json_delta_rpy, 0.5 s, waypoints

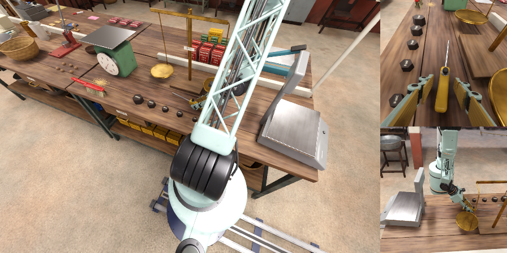R 226 -500 33, 66 -12 -74, -18 -98 0, 60. Base. Camera 8 144 748, 22 -52 -82, -92 -39 0

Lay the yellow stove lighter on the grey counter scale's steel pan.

{"arm": {"position": {"x": 1.0, "y": -1.1, "z": -1.6}, "rotation": {"roll": -0.1, "pitch": 0.1, "yaw": -0.6}, "grip": 0.11}, "base": {"forward": -0.1, "left": -0.1, "turn_left": 0.0}}
